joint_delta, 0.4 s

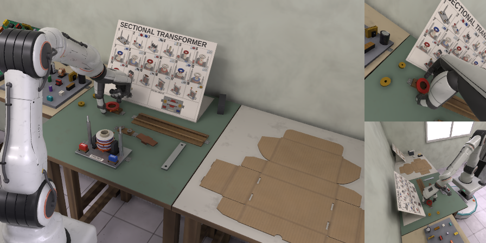R joints -13 13 110 -46 30 48, 673 96 29, 2 -1 -100, 98 -22 2, 41, tips 21 23 176, 21 110 178, 9 62 105, -14 57 94, -30 56 84. Torso joints 357. Base. Camera -479 -549 899, 77 24 -58, 33 -94 5

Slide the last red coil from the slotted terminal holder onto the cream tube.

R500500500500500500486t500509500i500491500m500500500r500500499l500500500 B500500500
